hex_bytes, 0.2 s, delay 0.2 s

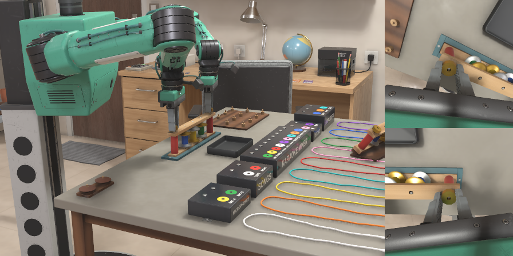R -69 464 1664, 0 100 0, -29 0 -96, 24. L 50 464 1895, -1 100 0, -20 0 -98, 24. Base. Camera 569, -1 27 96, 100 2 0

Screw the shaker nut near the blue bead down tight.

7F68048018007FDC8AE228047FC80080780CCD1E38800800800
